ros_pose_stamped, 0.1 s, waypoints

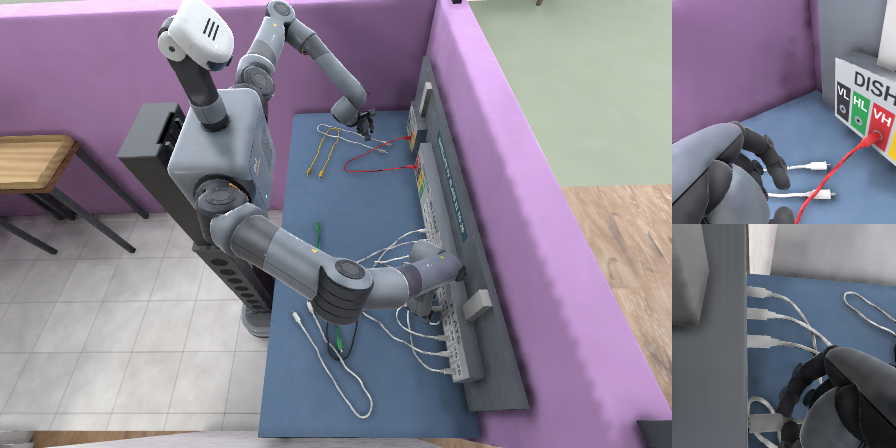R 582 -298 64, 41 10 -91, -48 -82 -31, 0, tips 15 41 106, 25 56 110, 6 45 64, -14 43 56. L 444 373 139, 39 -13 -91, -12 -99 9, 6, tips 17 -31 108, 25 -62 109, 6 -44 75, -13 -41 67. Base. Camera 334 -569 984, -3 53 -85, 100 -1 -4
right_pose: {position: {x: 0.5821, y: -0.2975, z: 0.0640}, orientation: {x: -0.935, y: 0.280, z: -0.186, w: 0.112}}
right_gripper: {position: 0.0000}
right_thumb: {thumb_x: 0.0145, thumb_y: 0.0409, thumb_z: 0.1061}
right_index: {index_x: 0.0247, index_y: 0.0562, index_z: 0.1096}
right_middle: {middle_x: 0.0056, middle_y: 0.0449, middle_z: 0.0636}
right_ring: {ring_x: -0.0136, ring_y: 0.0427, ring_z: 0.0560}
left_pose: {position: {x: 0.4436, y: 0.3730, z: 0.1387}, orientation: {x: 0.977, y: -0.048, z: 0.200, w: 0.054}}
left_gripper: {position: 0.0056}
left_thumb: {thumb_x: 0.0170, thumb_y: -0.0308, thumb_z: 0.1076}
left_index: {index_x: 0.0253, index_y: -0.0622, index_z: 0.1087}
left_middle: {middle_x: 0.0056, middle_y: -0.0436, middle_z: 0.0748}
left_ring: {ring_x: -0.0131, ring_y: -0.0406, ring_z: 0.0671}
base: {forward: 0.0000, left: 0.0000, turn_left: 0.000}

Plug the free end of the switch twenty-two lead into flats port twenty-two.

right_pose: {position: {x: 0.5960, y: -0.2919, z: 0.0660}, orientation: {x: -0.935, y: 0.278, z: -0.188, w: 0.114}}
right_thumb: {thumb_x: 0.0200, thumb_y: 0.0524, thumb_z: 0.0996}
right_index: {index_x: 0.0237, index_y: 0.0406, index_z: 0.0997}
right_middle: {middle_x: 0.0056, middle_y: 0.0450, middle_z: 0.0636}
right_ring: {ring_x: -0.0134, ring_y: 0.0423, ring_z: 0.0563}
left_pose: {position: {x: 0.4456, y: 0.3735, z: 0.1376}, orientation: {x: 0.977, y: -0.047, z: 0.199, w: 0.054}}
left_thumb: {thumb_x: 0.0172, thumb_y: -0.0303, thumb_z: 0.1077}
left_index: {index_x: 0.0252, index_y: -0.0621, index_z: 0.1088}
left_middle: {middle_x: 0.0056, middle_y: -0.0436, middle_z: 0.0746}
left_ring: {ring_x: -0.0134, ring_y: -0.0407, ring_z: 0.0664}
base: {forward: 0.0000, left: 0.0000, turn_left: 0.001}
